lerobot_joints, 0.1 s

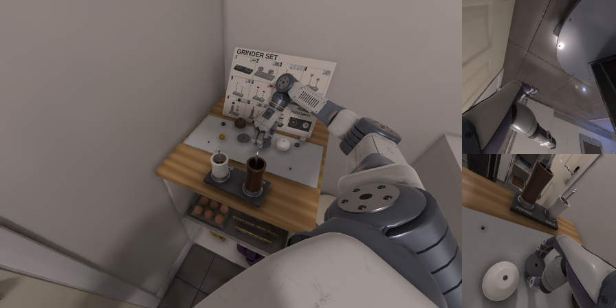R joints 39 64 -32 66 105 -98 -98, 476 -487 892, -1 0 -100, -5 100 1, 44, tips 15 16 124, 24 75 125, 6 76 125, -10 40 58, -21 40 53. L joints 20 33 -83 80 58 -92 70, 118 216 583, -98 2 -21, -19 -46 87, 96, tips 15 12 123, 21 -106 124, 4 -106 125, -13 -107 122, -28 -104 102. Torso joints 702. Base. Head -37 47. Camera 114 -48 1413, 55 -41 -73, -60 -80 0
{"right_j1.pos": 39.3, "right_j2.pos": 64.0, "right_j3.pos": -32.3, "right_j4.pos": 66.3, "right_j5.pos": 104.7, "right_j6.pos": -97.6, "right_j7.pos": -98.4, "right_grip.pos": 46, "right_thumb_x.pos": 15.2, "right_thumb_y.pos": 16.1, "right_thumb_z.pos": 124.3, "right_index_x.pos": 23.9, "right_index_y.pos": 75.2, "right_index_z.pos": 125.4, "right_middle_x.pos": 6.4, "right_middle_y.pos": 76.0, "right_middle_z.pos": 125.1, "right_ring_x.pos": -9.7, "right_ring_y.pos": 40.2, "right_ring_z.pos": 58.5, "right_little_x.pos": -21.4, "right_little_y.pos": 40.3, "right_little_z.pos": 53.1, "left_j1.pos": 19.6, "left_j2.pos": 33.3, "left_j3.pos": -82.6, "left_j4.pos": 80.3, "left_j5.pos": 58.0, "left_j6.pos": -91.9, "left_j7.pos": 69.9, "left_grip.pos": 100, "left_thumb_x.pos": 15.0, "left_thumb_y.pos": 12.0, "left_thumb_z.pos": 123.1, "left_index_x.pos": 21.1, "left_index_y.pos": -105.6, "left_index_z.pos": 124.2, "left_middle_x.pos": 4.0, "left_middle_y.pos": -106.2, "left_middle_z.pos": 125.3, "left_ring_x.pos": -12.6, "left_ring_y.pos": -106.9, "left_ring_z.pos": 121.5, "left_little_x.pos": -28.2, "left_little_y.pos": -104.4, "left_little_z.pos": 102.2, "t1.pos": 701.9, "forward.pos": 0.0, "left.pos": 0.0, "turn_left.pos": 0.0, "pan.pos": -37.0, "tilt.pos": 47.0}

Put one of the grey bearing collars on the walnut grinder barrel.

{"right_j1.pos": 39.9, "right_j2.pos": 67.2, "right_j3.pos": -30.3, "right_j4.pos": 72.9, "right_j5.pos": 107.3, "right_j6.pos": -99.8, "right_j7.pos": -92.8, "right_grip.pos": 29, "right_thumb_x.pos": 16.4, "right_thumb_y.pos": 36.6, "right_thumb_z.pos": 120.2, "right_index_x.pos": 22.6, "right_index_y.pos": 63.6, "right_index_z.pos": 123.3, "right_middle_x.pos": 6.2, "right_middle_y.pos": 65.3, "right_middle_z.pos": 122.2, "right_ring_x.pos": -9.7, "right_ring_y.pos": 41.0, "right_ring_z.pos": 56.9, "right_little_x.pos": -21.2, "right_little_y.pos": 40.8, "right_little_z.pos": 52.3, "left_j1.pos": 19.5, "left_j2.pos": 33.3, "left_j3.pos": -82.6, "left_j4.pos": 80.4, "left_j5.pos": 57.9, "left_j6.pos": -91.9, "left_j7.pos": 69.9, "left_grip.pos": 100, "left_thumb_x.pos": 15.0, "left_thumb_y.pos": 12.0, "left_thumb_z.pos": 123.1, "left_index_x.pos": 21.1, "left_index_y.pos": -105.6, "left_index_z.pos": 124.2, "left_middle_x.pos": 4.0, "left_middle_y.pos": -106.2, "left_middle_z.pos": 125.3, "left_ring_x.pos": -12.6, "left_ring_y.pos": -106.9, "left_ring_z.pos": 121.5, "left_little_x.pos": -28.2, "left_little_y.pos": -104.3, "left_little_z.pos": 102.2, "t1.pos": 702.0, "forward.pos": -0.1, "left.pos": -0.1, "turn_left.pos": 0.0, "pan.pos": -37.0, "tilt.pos": 47.0}
